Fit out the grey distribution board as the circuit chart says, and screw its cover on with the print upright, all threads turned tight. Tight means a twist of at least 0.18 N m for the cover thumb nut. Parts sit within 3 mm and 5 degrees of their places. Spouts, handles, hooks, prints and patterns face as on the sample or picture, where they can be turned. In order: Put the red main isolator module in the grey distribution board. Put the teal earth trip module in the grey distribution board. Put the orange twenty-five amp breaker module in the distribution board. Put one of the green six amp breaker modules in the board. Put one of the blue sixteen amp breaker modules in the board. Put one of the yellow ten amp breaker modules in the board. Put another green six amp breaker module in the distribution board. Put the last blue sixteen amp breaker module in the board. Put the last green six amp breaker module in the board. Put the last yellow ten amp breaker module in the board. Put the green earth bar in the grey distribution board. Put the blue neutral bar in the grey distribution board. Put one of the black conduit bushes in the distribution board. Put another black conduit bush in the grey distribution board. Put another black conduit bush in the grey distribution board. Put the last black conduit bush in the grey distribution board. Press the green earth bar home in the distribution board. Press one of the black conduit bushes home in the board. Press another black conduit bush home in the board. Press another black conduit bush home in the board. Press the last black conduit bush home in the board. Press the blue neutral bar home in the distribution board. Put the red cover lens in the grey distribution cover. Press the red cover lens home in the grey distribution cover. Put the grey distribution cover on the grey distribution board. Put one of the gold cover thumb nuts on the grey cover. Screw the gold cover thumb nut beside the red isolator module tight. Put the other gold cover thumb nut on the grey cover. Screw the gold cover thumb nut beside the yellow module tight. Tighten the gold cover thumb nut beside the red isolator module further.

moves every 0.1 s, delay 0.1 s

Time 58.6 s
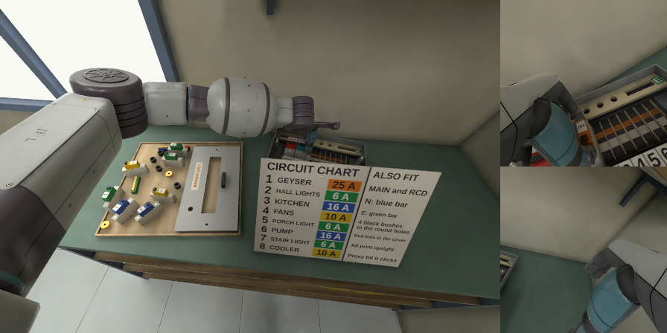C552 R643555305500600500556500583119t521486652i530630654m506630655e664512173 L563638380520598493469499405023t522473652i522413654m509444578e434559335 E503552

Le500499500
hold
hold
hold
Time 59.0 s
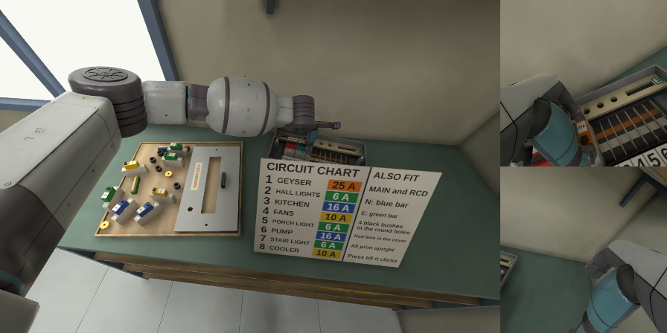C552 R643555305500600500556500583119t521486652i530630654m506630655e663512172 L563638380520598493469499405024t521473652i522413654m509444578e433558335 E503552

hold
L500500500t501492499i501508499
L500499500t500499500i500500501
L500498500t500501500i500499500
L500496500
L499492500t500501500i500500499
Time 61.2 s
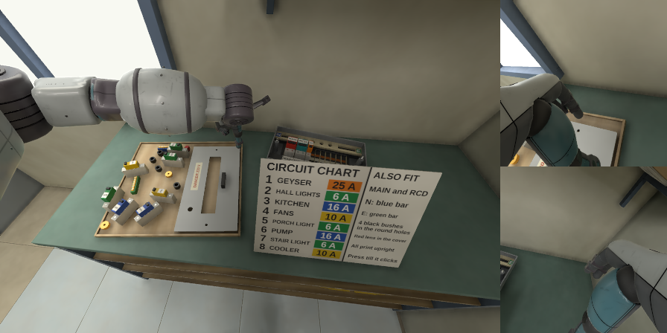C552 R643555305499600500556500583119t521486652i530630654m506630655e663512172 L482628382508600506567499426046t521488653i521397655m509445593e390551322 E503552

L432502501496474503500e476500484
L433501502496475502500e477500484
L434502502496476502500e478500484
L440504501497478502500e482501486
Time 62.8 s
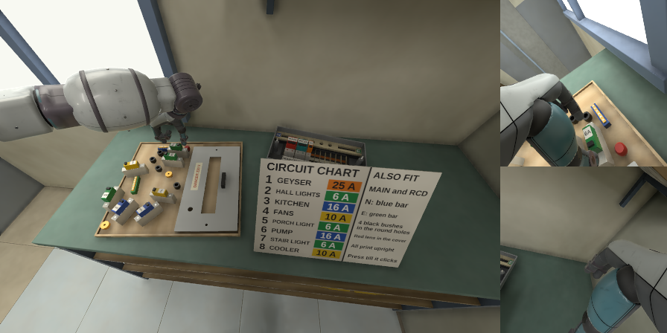C552 R643555305500600500556500583119t521486652i530630654m506630655e663512172 L429634384500600499599499486035t521480653i521403655m509445593e371553309 E503552

L500515500t500495500i501506500
L500509500t500497499i500505499m500500499
Lt501492498i501509498m500500496
L500502500t502486497i502514497
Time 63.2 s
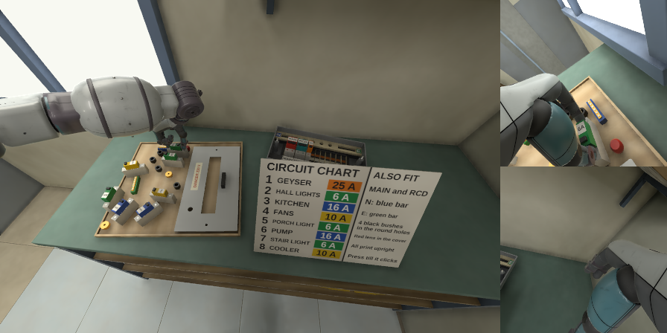C552 R643555305500600500556500583119t521486652i530630654m506630655e663512172 L429639384500600499599499486025t521474653i522411654m509445592e372556310 E503552

Li502514497m500500496
Lt501485497i502515497m500500496
Lm500500496
Lm500500496
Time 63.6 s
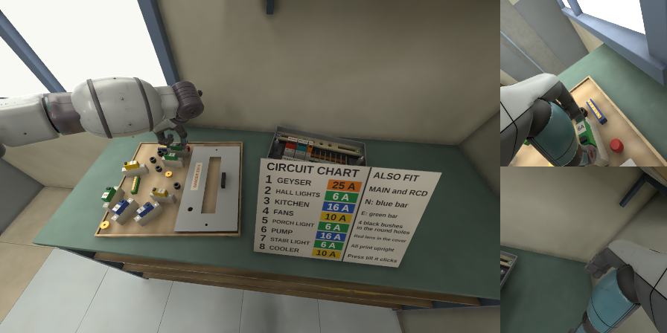C552 R643555305499600500556500583119t521486652i530630654m506630655e663512172 L429639384500600499599499486023t521472653i522412654m509445586e372556310 E503552

Lm500500496
hold
Lm500500496
hold
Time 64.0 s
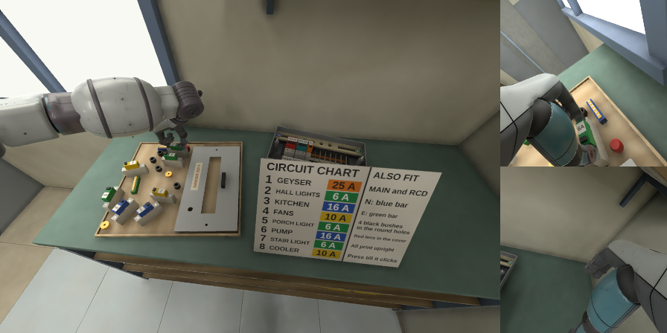C552 R643555305499600500556500583119t521486652i530630654m506630655e663512173 L429639384500600499599499486023t521472653i522412654m509445582e372556310 E503552

hold
L500495500
L502486500e499491501
L510472500500503500500e501485503
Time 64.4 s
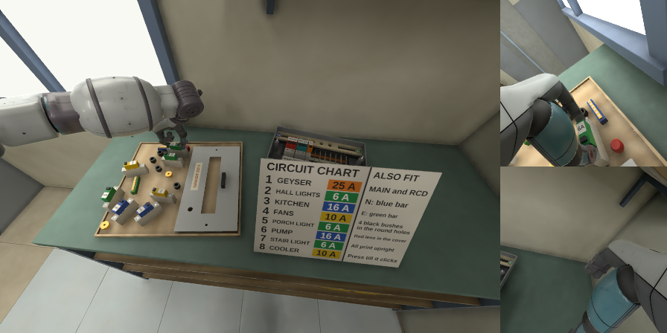C552 R643555305499600500556500583119t521486652i530630654m506630655e663512172 L429638384501600499599499486023t521472653i522412654m509445579e372556309 E503552

L521460499500508500500e503482505
L538456498500514500500e509481510
L552459498500518500500e517479516
L562471499500521500500e527472522
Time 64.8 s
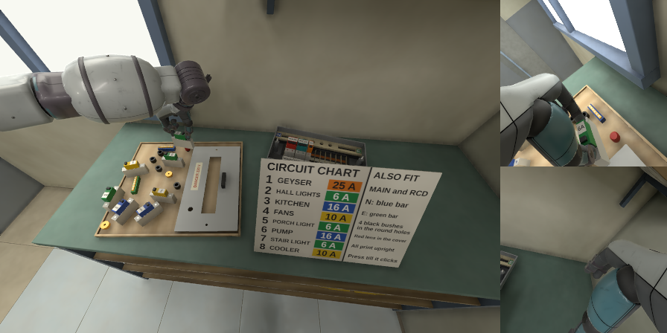C552 R643555305500600500556500583119t521486652i530630654m506630655e664512173 L441621383501600500596499471023t521472653i522412654m509445579e374549312 E503552

L566484499500523500500e531477523
L568494499500525500500e531489521
L568499498500525500500e533497520
L567500498500524500500e536498520
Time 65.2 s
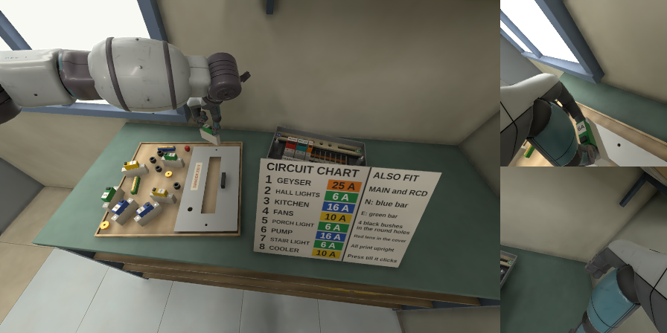C552 R643555305500600500556501583119t521486652i530630654m506630655e663512173 L470615382500600500579500439023t521472653i522412654m509445579e386540321 E503552

L567500499500524499500e535498518
L568500499500524499500e536499517
L568499499500525499500e536499515
L568501498500525499500e535506513
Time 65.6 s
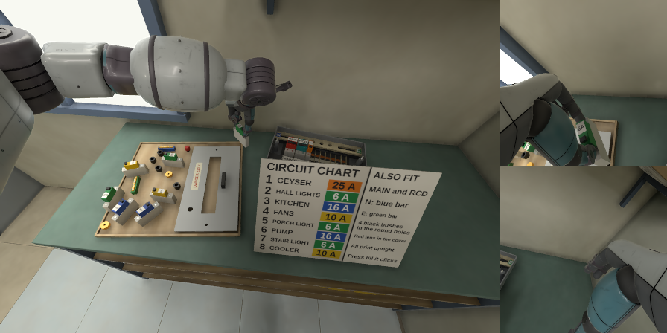C552 R643555305500600500556500583119t521486652i530630654m506630655e663512173 L500615381499600499553500415023t521472653i522412654m509445579e403539329 E503552

L568500499500524498500
L568501499500524498500
L568500499500525499500e538503510
L568500498500525499500e540500509
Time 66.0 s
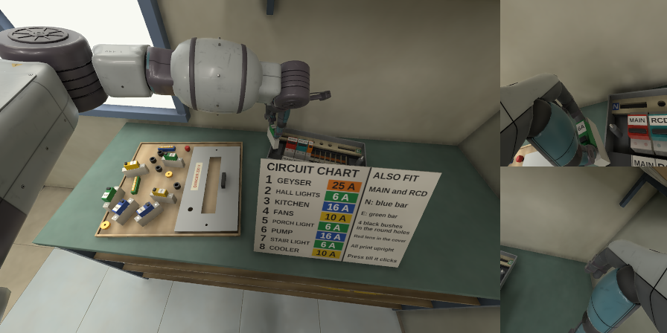C552 R643555305500600500556500583119t521486652i530630654m506630655e663512173 L529616380499600499518499402023t521472653i522412654m509445579e420542334 E503552

L568499499500524499500e540501507
L565500499500523498500e538503505
L559501499500521498500e535504503
L545505500501516498500e528506502
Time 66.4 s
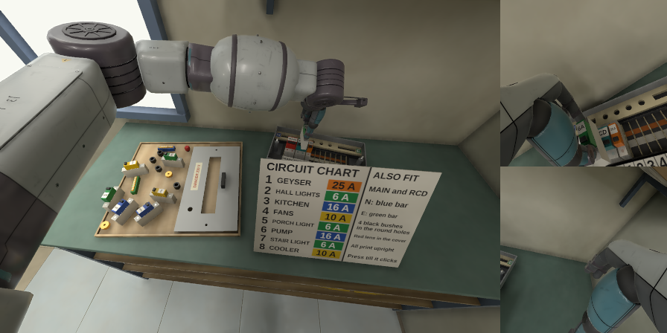C552 R643555305500600500556500583119t521486652i530630654m506630655e663512173 L558615378499600498483498402023t521472653i522412654m509445579e438541337 E503552

L531510500501511498500e520509501
L515521501500506499500e510515500
L505528502e504517499
L500530501e500518498
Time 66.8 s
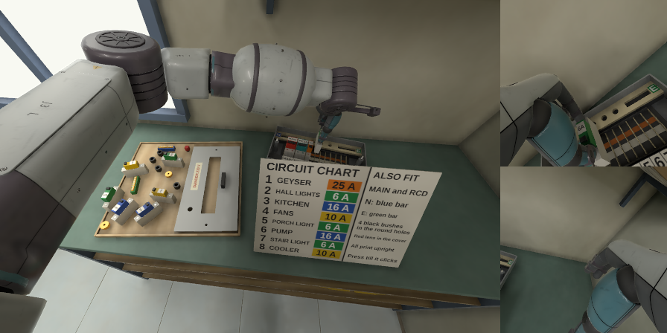C552 R643555305500600500556500583119t521486652i530630654m506630655e663512172 L569621378499600499468499405023t521472653i522412654m509445579e448544337 E503552

L499526500e500516498
L499518500e499511499
L500511500e498507499
L500503500e499502500
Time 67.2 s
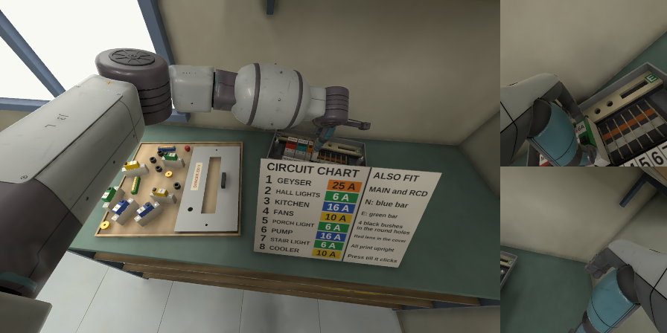C552 R643555305500600500556500583119t521486652i530630654m506630655e663512172 L569632378499600499469499405023t521472653i522412654m509445579e449551337 E503552

L500500500e499499500
hold
hold
L499503501500500499500
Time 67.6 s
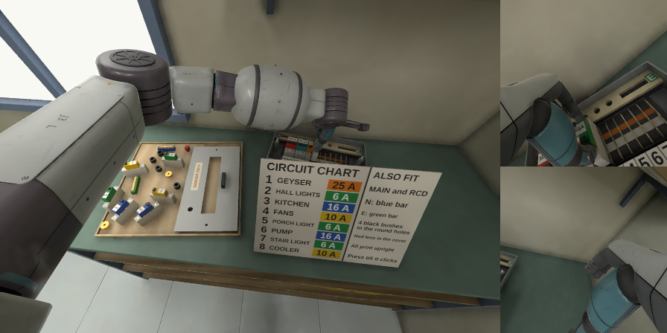C552 R643555305500600500556500583119t521486652i530630654m506630655e663512172 L569632378500600499469499405023t521472653i522412654m509445579e449552337 E503552

L498506501
L498507501
L499506501
L499506501
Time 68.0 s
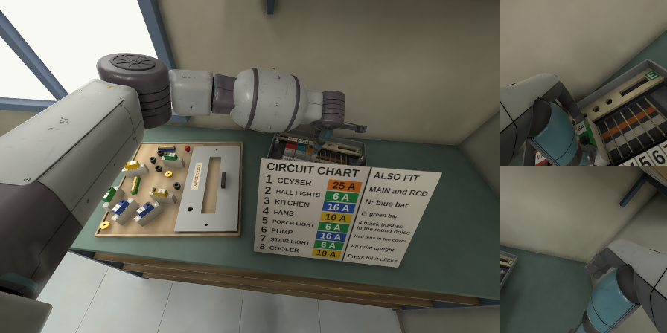C552 R643555305499600500556500583119t521486652i530630654m506630655e663512172 L569634378500600499469499405023t521472653i522412654m509445579e448553337 E503552

L499508500
L500511500t502485497m500499499
L500515501
L500519501e502508499
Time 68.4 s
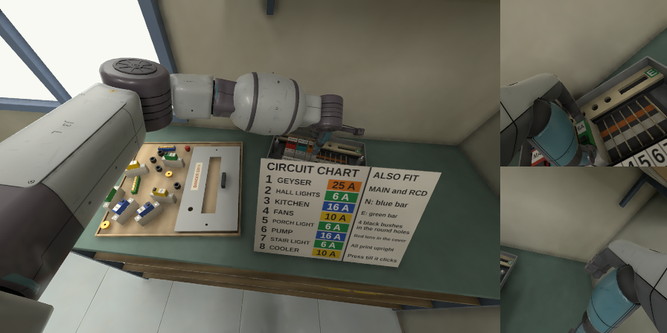C552 R643555305500600500556500583119t521486652i530630654m506630655e664512173 L569637379501600499469499405023t521472653i522412654m509445579e449555337 E503552

L499522501e502509499
L499521500e502509498
L499523500e502511498
L500521501e501509499
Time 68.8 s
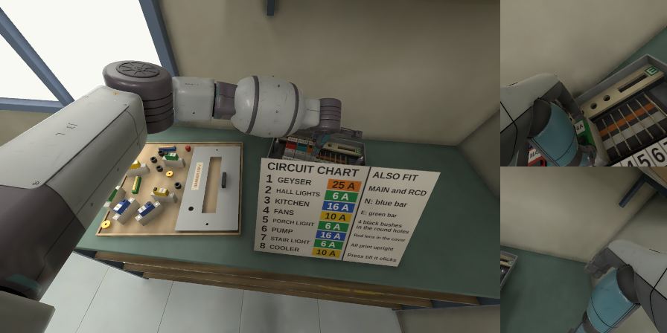C552 R644555305500600500556500583119t521486652i530630654m506630655e664512174 L569639380501600500469500405023t521473652i522413654m509444578e449557338 E503552

L500517500
L500508500
L499500500
L500498500
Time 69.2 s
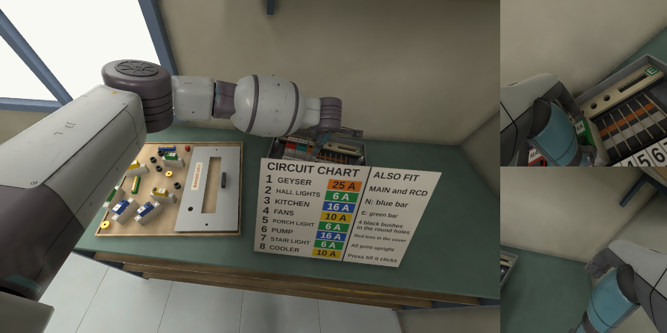C552 R643555305500600500556500583119t521486652i530630654m506630655e664512173 L569638378501600499469499405023t521473652i522413654m509444578e449556336 E503552

L500499500
hold
hold
L500499500t501489498i502511498
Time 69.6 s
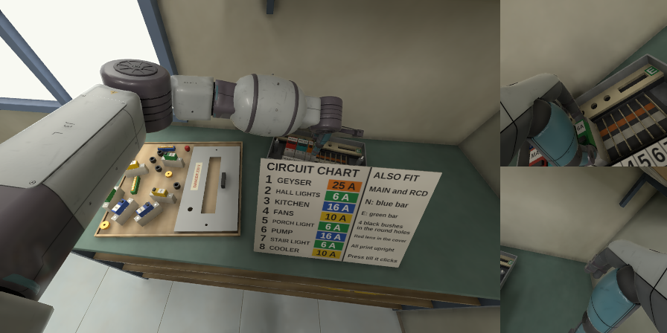C552 R643555305500600500556500583119t521486652i530630654m506630655e663512172 L569638378501600499469499405023t521473653i522413654m509444578e448556336 E503552

L500498500t500496500i500504500
L500496500t500501500i499500500
L499495500i500499500
L498491500e497492501
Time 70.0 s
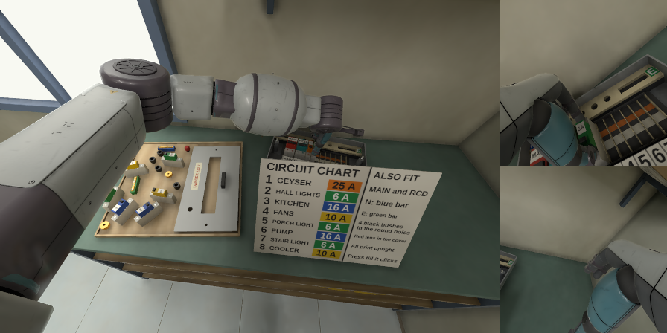C552 R643555305499600500556500583119t521486652i530630654m506630655e663512172 L569637378500600499469499405026t521475653i522412654m509444578e448555336 E503552

L495487499500502500500t500501500i500499500e492489501
L483480496500506500500t500503500i499498500e476485500
L468478493499509500500t500507500i499493500m500501504e459483499
L452483490499514500500t500509500i499489500m500502508e441484495
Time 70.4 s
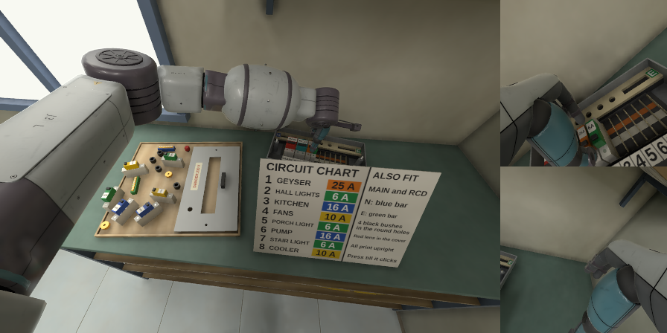C552 R643555305499600500556500583119t521486652i530630654m506630655e663512172 L563630377500600500463500407029t521476653i522409654m509444578e443551337 E503552

L441492487499519500500t500510500i500489500m500502509e429488489
L435497485499522499500m500500508e423488482
L432500482499524500500m500499506e423488476
L432502480499525500500m499499504e427487472
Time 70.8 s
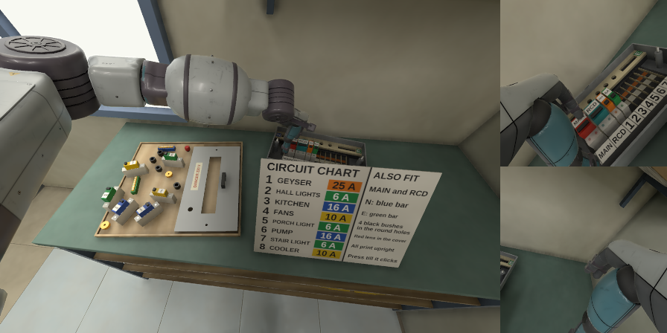C552 R643555305499600500556500583119t521486652i530630654m506630655e663512172 L539626372501600500438500421044t521487653i522397654m509446589e415545333 E503552

L435502479499525500500i500499500e435484470
L437502478499525500500m500500501
L440500477498525500500m500500501e450479468
L445501477498525500500e458480470
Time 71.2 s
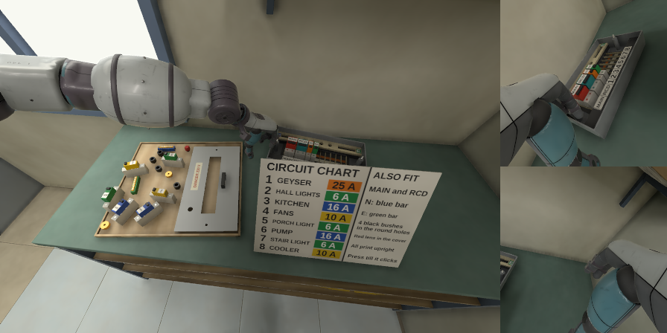C552 R643555305499600500556500583119t521486652i530630654m506630655e663512172 L511627363501600501414501449046t521488653i522397654m508446592e386539321 E503552

L451500478499524500500e463491471
L453502477498524501500e468499473
L454501476498525501500e469506472
L455501475499526500500e470512471
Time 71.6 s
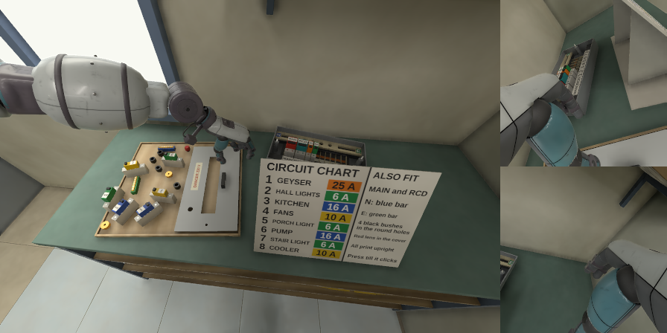C552 R643555305499600500556500583119t521486652i530630654m506630655e663512172 L489626354500600500401500483046t521488653i522396654m508446593e369534308 E503552

L452502472499529500500e474515472
L449502470498532501500
L448501469498535501500
L449501469498537501500e485505481
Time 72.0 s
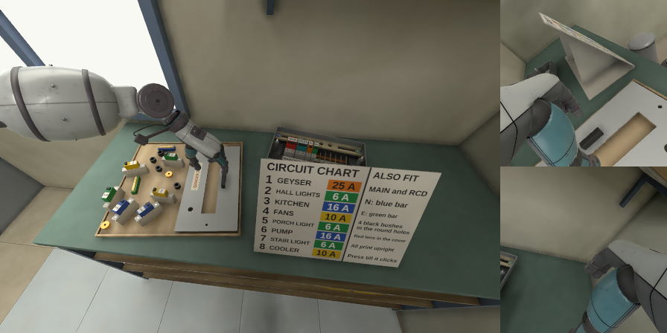C552 R643555305499600500556500583119t521486652i530630654m506630655e663512172 L468627342501600501404501527046t521488653i522396654m508446593e356540295 E503552

L449501471499537501500e489500485
L450501472499538501500e491500487
L450500474499538502500e493498490
L449500477499539502500e495497492
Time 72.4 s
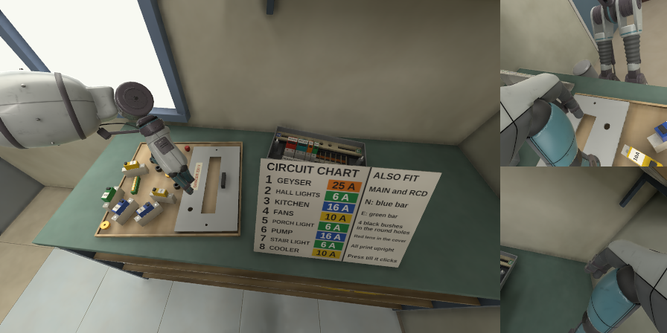C552 R643555305499600500556500583119t521486652i530630654m506630655e663512172 L446627330502600501433500574046t521488653i522396654m508446593e349541286 E503552

L448501480498539502500e495498492
L448501482498539502500e494498490
L447503484499538503500e493499488
L446503487500538503500e491499484
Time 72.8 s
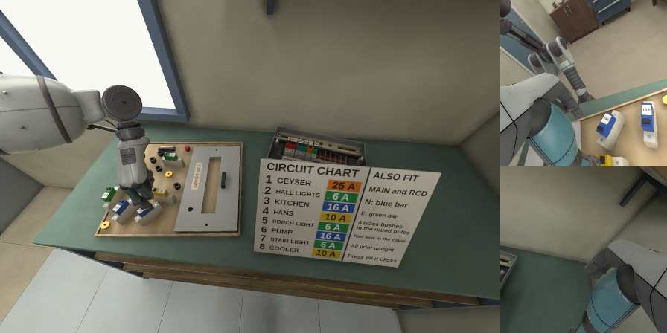C552 R643556305499600500556500583119t521486652i530630654m506630655e663512172 L424627322502600501484500599046t521488653i522396654m508446593e345540281 E503552

L450505490499535502500e491499484
L456508492499530502500e492499485
L467508495500522502500
L480506498500513502500
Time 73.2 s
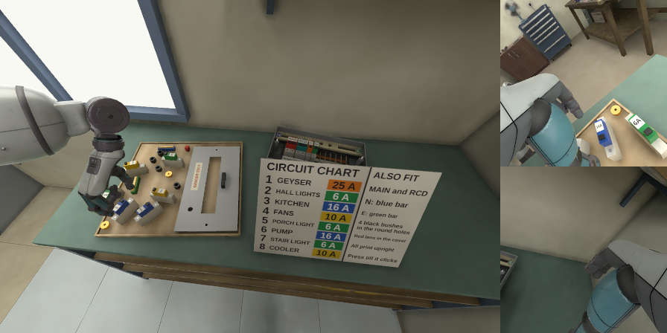C552 R643555305499600500556500583119t521486652i530630654m506630655e663512172 L403629318502600500531499595046t521488653i522396654m508446593e341539273 E503552

L491503499500507502500
L497502500
hold
hold
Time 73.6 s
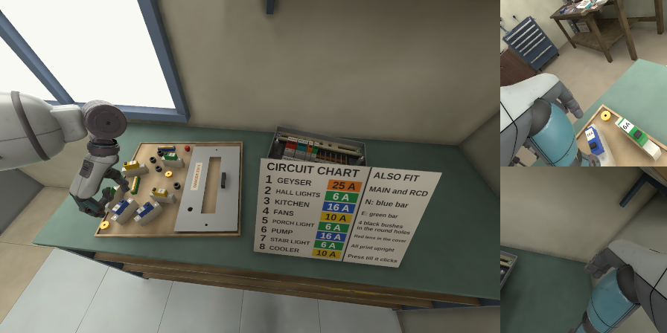C552 R643555305499600500556500583119t521486652i530630654m506630655e663512172 L400630318501600500540499592046t521488653i522396654m508446593e339540270 E503552

L500506500t501498500i500501500
L500513500t501495500i500505500
L500518500499500500500t500491500i500508500
L500518500t500490500i500510500
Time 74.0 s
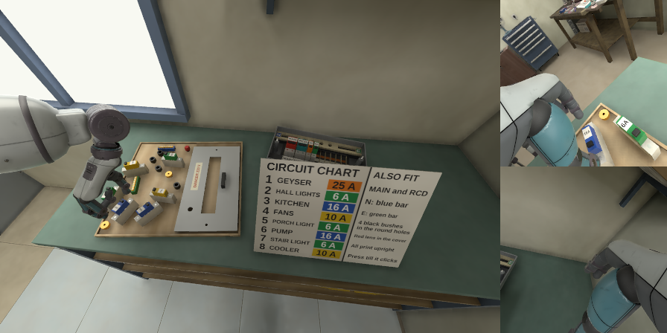C552 R643555305500600500556500583119t521486652i530630654m506630655e663512172 L400634318500600500540500592041t522485653i522400654m508446593e340541271 E503552

L500514500t500489500i501510500
L500508500t500491500i501510500
Lt500493500i500505500
L500501499t500503500i499500500
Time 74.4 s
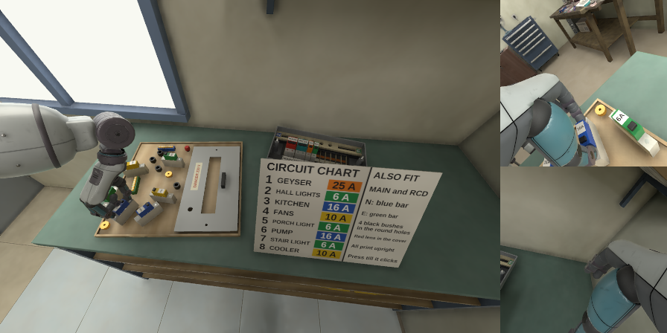C552 R643555305500600500556500583119t521486652i530630654m506630655e663512172 L400639318500600499540501592024t521473653i522411655m508446593e341543273 E503552

Lt500497499i500505499m500500499
Lt501490498i502512498m500501496
Lt501485498i502515497
Lt501486498m500500496
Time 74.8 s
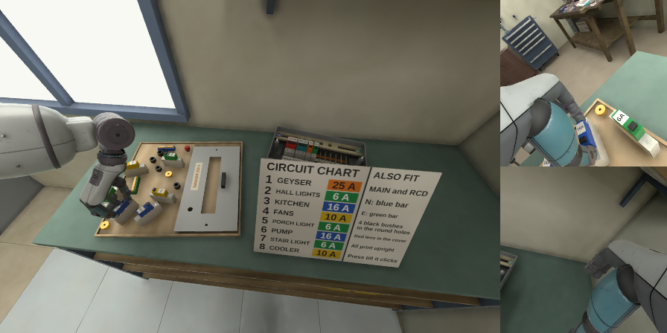C552 R643555305499600500556500583119t521486652i530630654m506630655e663512172 L400639318501600499540500592023t522473653i523413654m508446590e341543273 E503552

Lt501484497i502516497m500500496
Lm500500496
Lm500500496
Lm500500496
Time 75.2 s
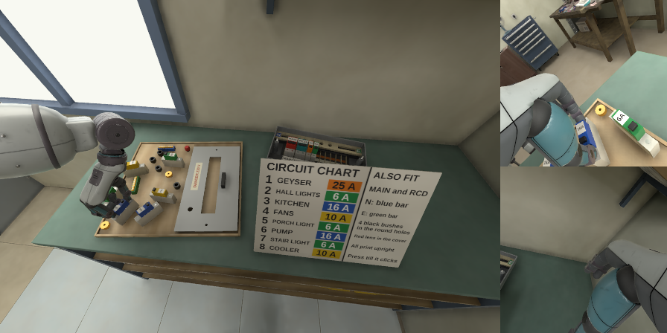C552 R643555305499600500556500583119t521486652i530630654m506630655e663512172 L400639318501600499540500592022t522473653i522413655m508446585e341543273 E503552

hold
Lm501500497
hold
L500500500m500499498
L500494500
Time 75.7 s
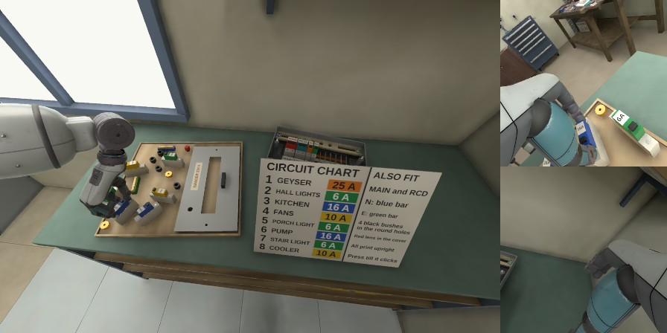C552 R643555305499600500556500583119t521486652i530630654m506630655e663512172 L400639318501600499540500592022t522473653i522413655m509446581e341543273 E503552

L501486501500499500500m500498498
L504473503500496500500
L509461505500492500500e500486500
L520457510500483500500
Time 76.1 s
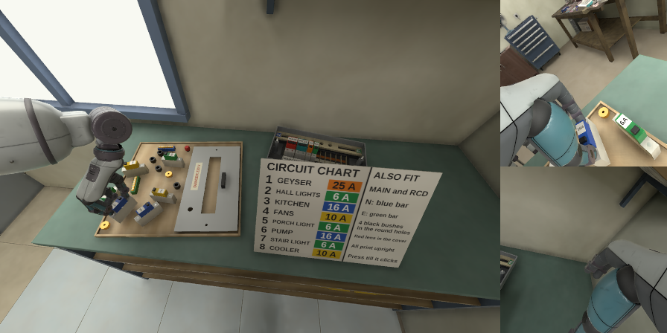C552 R643555305500600500556500583119t521486652i530630654m506630655e663512172 L401633318501600499538500593024t522473653i522413655m509444578e340541272 E503552

L531459516500475500500
L540472521499469500500
L546485525499464500500
L550495526499462500500e514498524
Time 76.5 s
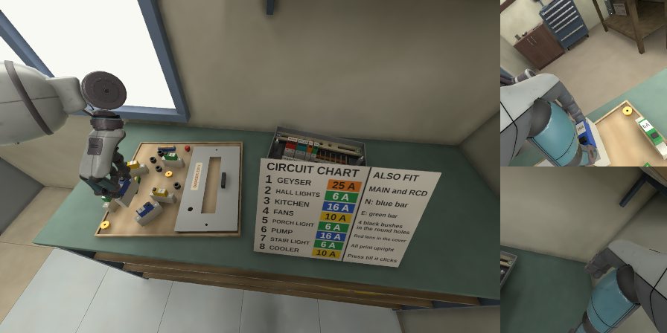C552 R643555305500600500556500583119t521486652i530630654m506630655e663512173 L413616325500600500504500600024t522473653i522413655m509444578e343537277 E503552

L552499526500462499500e513498521
L553500526501463499500e513500520
L554501526501464499500e512502518
L556500526501465498500e512501516
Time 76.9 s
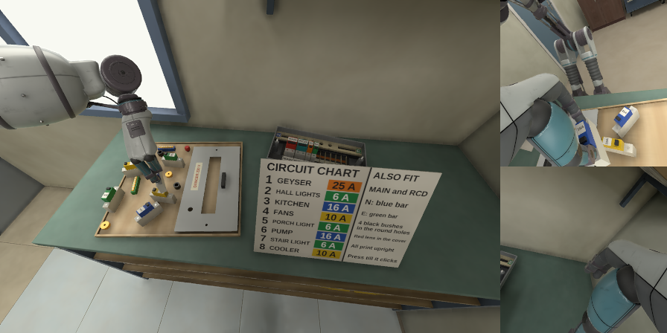C552 R643555305500600500556501583119t521486652i530630654m506630655e663512172 L435615335498600499451500587024t522473653i522413655m509444578e350536287 E503552

L557501526501465498500e512500516
L558501525501466498500e514499518
L560501525501467498500e517498520
L562499525502468499500e520494522
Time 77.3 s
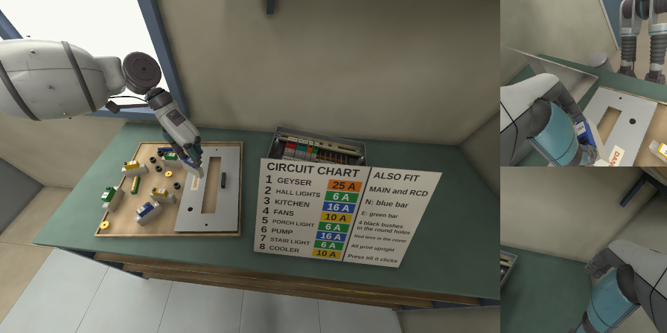C552 R643555305500600500556501583119t521486652i530630654m506630655e663512172 L459615345499600498414500551024t522473653i522413655m509444578e356535296 E503552

L562501524502469499500e524491525
L563502522502470498500e530487528
L563499522502471498500e536479530
L560500519502473499500e538476529
